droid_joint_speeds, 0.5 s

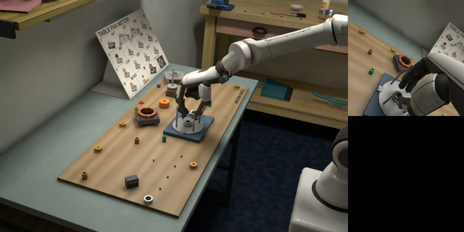R joints 9 -7 124 6 25 -20, 594 -40 83, 9 3 -100, 99 -8 8, 20, tips 21 46 176, 33 86 178, 9 89 178, -14 57 94, -30 55 85. Torso joints 335. Base. Camera 213 1103 766, 31 -81 -50, -92 -38 4

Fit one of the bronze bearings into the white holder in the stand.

[0.00, 0.03, -0.11, -0.13, 0.19, 0.03, 0.87, 0.000, 0.000, 0.000, 0.000, 0.000, 0.000, 0.000, -0.002, 0.001, 0.000, 0.000, 0.000, 0.000, 0.000, 0.000, 0.000, 0.000, 0.000, 0.000]
